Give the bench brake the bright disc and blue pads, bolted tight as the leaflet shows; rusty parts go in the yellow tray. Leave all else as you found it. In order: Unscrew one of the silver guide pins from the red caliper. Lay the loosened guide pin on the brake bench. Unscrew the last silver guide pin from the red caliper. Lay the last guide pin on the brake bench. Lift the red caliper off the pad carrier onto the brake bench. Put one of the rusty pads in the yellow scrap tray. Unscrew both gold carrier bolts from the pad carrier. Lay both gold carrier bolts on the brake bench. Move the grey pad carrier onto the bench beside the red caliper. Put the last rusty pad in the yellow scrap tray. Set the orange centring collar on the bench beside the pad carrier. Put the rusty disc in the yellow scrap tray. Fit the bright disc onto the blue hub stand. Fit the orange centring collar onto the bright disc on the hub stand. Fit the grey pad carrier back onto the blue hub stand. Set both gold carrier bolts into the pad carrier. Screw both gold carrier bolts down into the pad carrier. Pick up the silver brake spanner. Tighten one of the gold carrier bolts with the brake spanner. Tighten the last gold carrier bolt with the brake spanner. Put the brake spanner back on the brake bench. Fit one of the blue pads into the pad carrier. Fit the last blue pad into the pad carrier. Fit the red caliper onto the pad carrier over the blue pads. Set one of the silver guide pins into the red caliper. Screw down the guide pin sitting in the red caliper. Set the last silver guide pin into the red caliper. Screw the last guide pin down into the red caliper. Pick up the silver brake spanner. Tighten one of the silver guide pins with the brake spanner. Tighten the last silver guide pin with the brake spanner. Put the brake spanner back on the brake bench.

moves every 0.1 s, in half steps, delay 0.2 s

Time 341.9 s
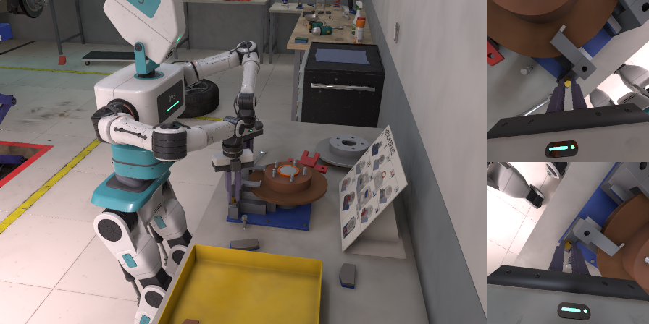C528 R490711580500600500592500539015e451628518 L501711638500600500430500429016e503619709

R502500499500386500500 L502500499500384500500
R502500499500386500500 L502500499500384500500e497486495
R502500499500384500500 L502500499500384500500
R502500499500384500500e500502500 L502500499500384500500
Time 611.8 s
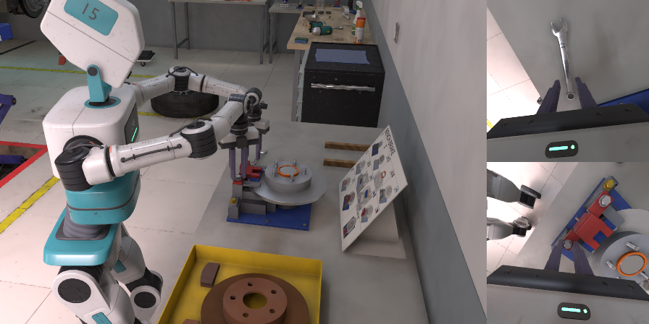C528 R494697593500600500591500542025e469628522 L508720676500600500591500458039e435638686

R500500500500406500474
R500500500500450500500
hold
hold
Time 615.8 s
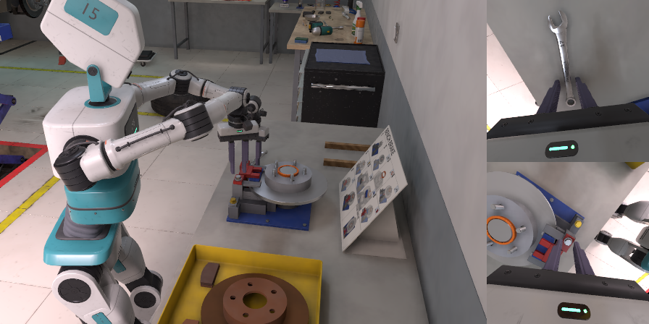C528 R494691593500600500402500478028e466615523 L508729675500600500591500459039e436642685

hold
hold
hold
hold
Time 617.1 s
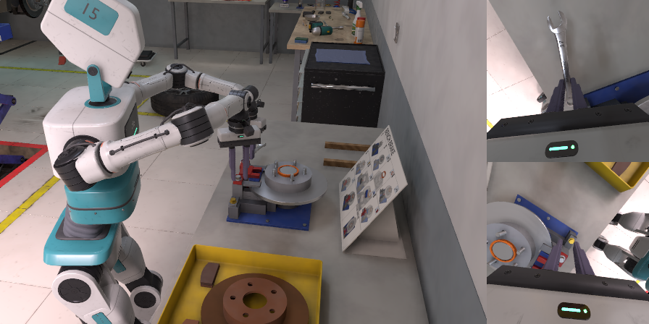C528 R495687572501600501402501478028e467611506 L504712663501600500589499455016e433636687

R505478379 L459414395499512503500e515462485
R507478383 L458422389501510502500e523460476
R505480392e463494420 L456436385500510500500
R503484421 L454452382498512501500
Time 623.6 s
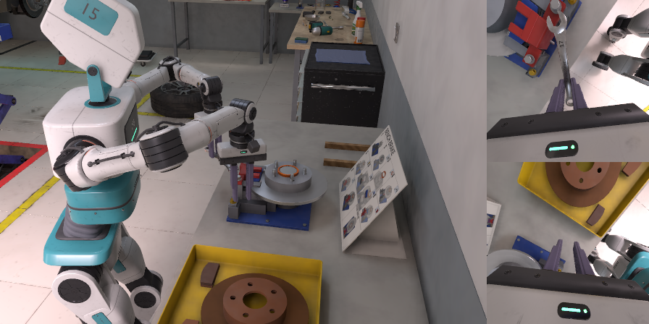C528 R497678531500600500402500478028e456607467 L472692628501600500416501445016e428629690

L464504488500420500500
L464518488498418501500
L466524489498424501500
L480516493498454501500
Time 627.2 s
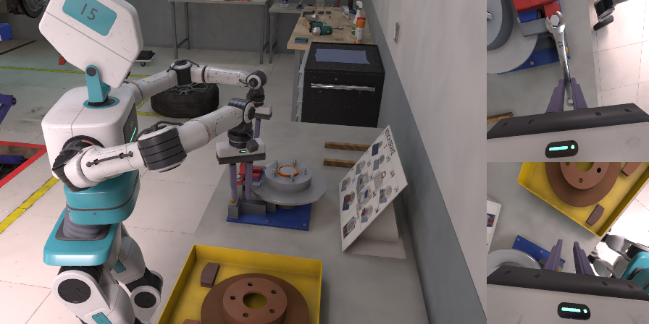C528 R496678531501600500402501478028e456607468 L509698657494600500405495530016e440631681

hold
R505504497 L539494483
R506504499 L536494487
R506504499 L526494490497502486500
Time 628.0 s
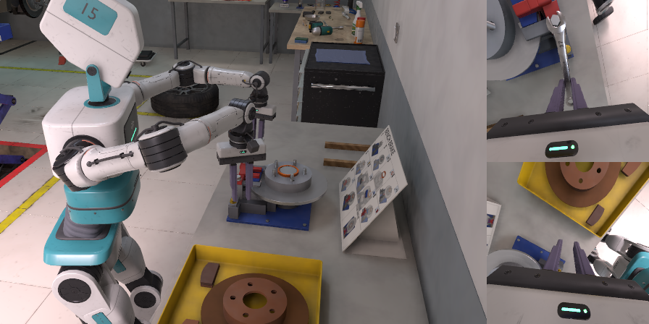C528 R497678530500600500402500478028e456607467 L511698656497600500407497537016e443631679

R501500502 L499498523
L501498518
hold
hold
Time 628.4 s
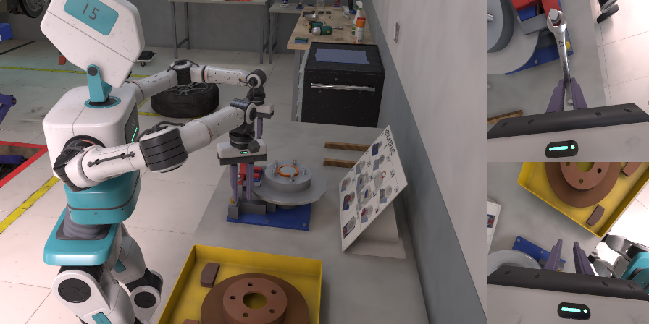C528 R497678530500600500402500478028e456607467 L511697659500600500406500533016e439631682

R499500498 L503498496
L501500497
hold
L500500500498498501500
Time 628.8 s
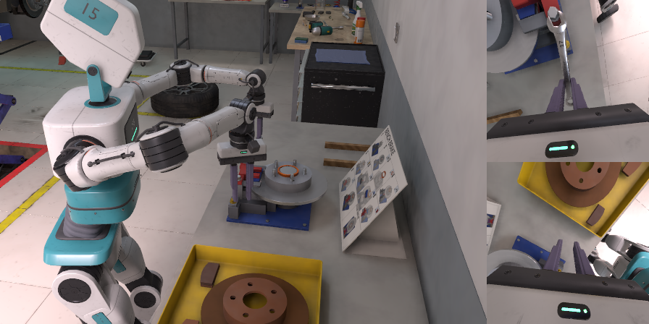C528 R497678531500600500402500478028e456607467 L511697660500600500406500533016e439631682

L502498508
L503498521
L501492531500488500500
L498482533500472500500
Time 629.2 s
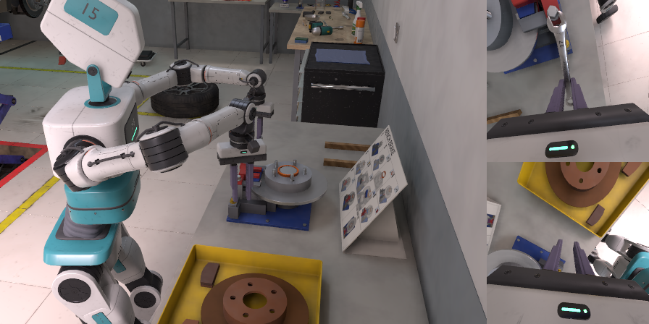C528 R497678530500600500402500478028e456607467 L511697661500600500406500533016e439632682

L496482530500454500500
L494492526500436500500
L494504522500424500500
L495514516500422500500e494500506
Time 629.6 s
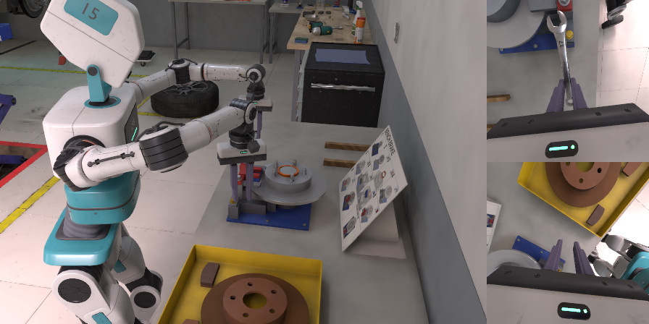C528 R497678530500600500402500478028e456607467 L510694667500600500400500507016e437631684

L497522511500422500500e497502504
L498526508500422500500e497508504
L497530506500422500500e497510504
L498530505500422500500e495506503
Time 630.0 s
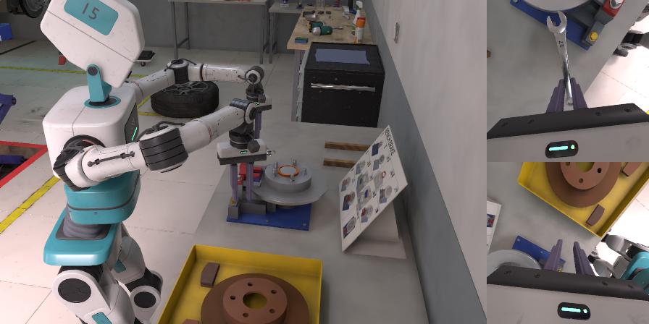C528 R497678531500600500402500478028e456607467 L510697671500600500410500457016e436631685

L498528505499422498500
L498526505499422498500
L498528505500422500500
L498530505500422500500
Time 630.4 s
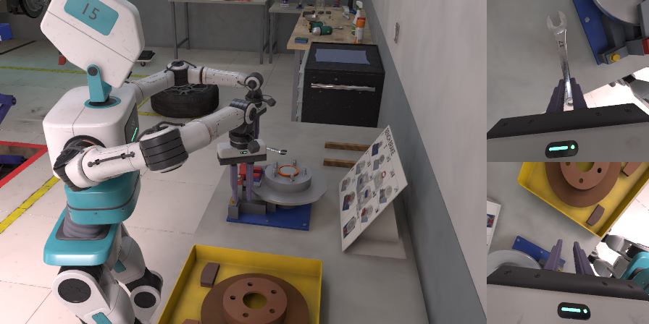C528 R497679530500600500402500478028e456607467 L509705672500600500456500410016e435633686

L498530505499422498500
L498528505499422498500
R500500500 L498528505500422500500
L498528505500422500500
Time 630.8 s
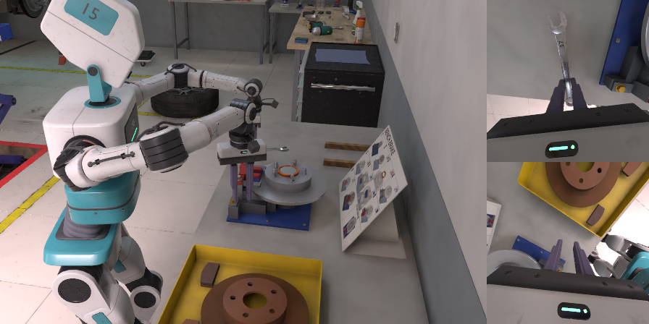C528 R497678530500600500402500478028e456607467 L509711673500600500514500401016e435636686

L498528505500422500500
L498528505500422500500e500504500
L497532504500428500500e502504499
L497538504502440499500e502510499
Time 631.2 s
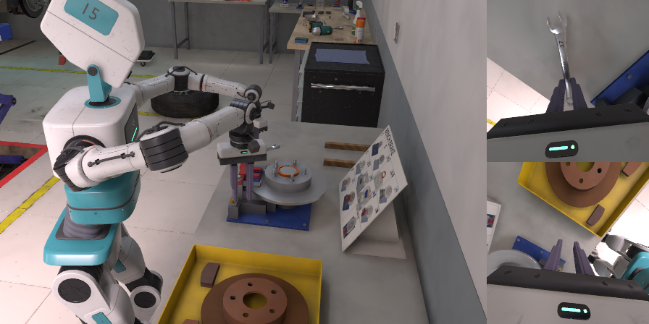C528 R497678530500600500402500478028e456607467 L508718675500600500567500426016e435638686

L499542503502458499500e505514497
L501536502
L500526500499496498500
hold
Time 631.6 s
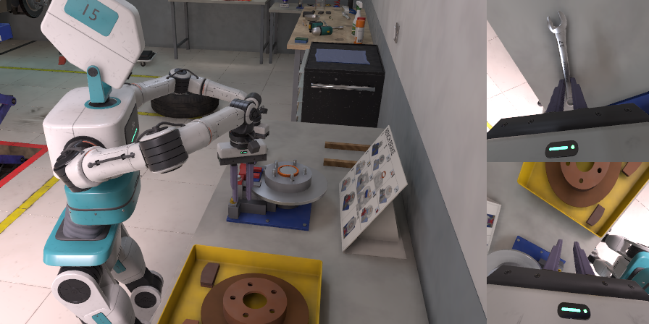C528 R497679531500600500402500478028e456607467 L508726675500600500590500457016e436640685

L500502500500498500524
hold
hold
hold
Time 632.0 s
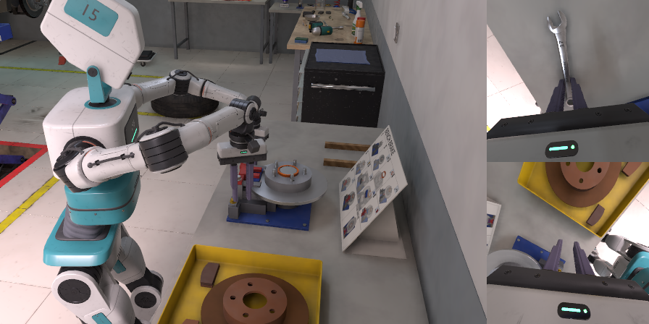C528 R497678530500600500402500478028e456607467 L508729675500600500591500458016e436642685

hold
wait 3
L498486501
L498470501
L502448499
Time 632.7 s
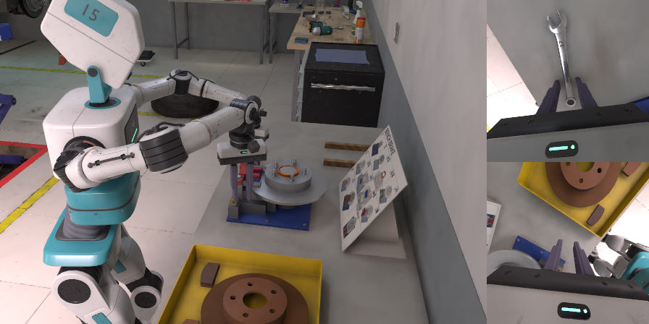C528 R497678530500600500402500478028e456608467 L508729675500600500591500458040e436642685

L502432499
L500426500
L498430501
L500446500
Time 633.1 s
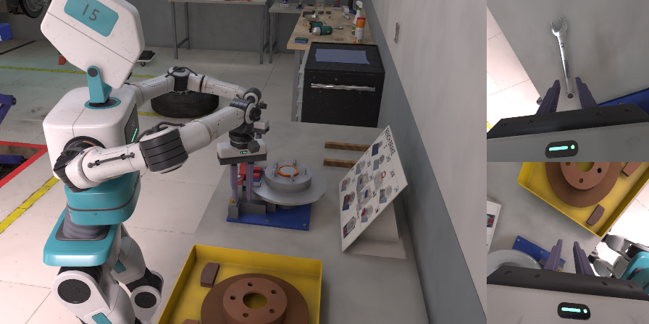C528 R497678531500600500402500478028e456608467 L508720675500600500591500458040e435638686

L500464500
L500484500
L500496500
hold
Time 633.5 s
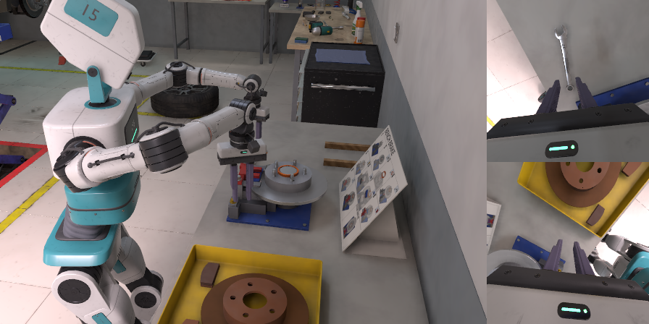C528 R497678530500600500402500478028e456608467 L508706675500600500591500458040e434634687

hold
hold
hold
hold
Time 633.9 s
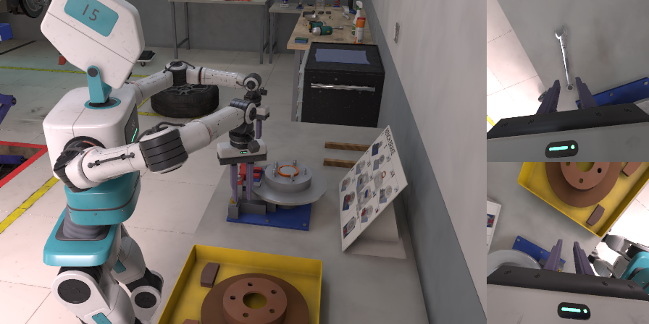C528 R497678530500600500402500478028e456608467 L508706675500600500591500458040e434634687

hold
hold
hold
hold
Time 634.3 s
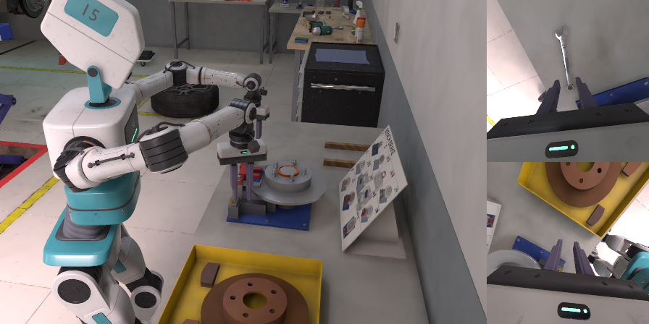C528 R497678530500600500402500478028e456608467 L508706675500600500591500458040e434634687

done
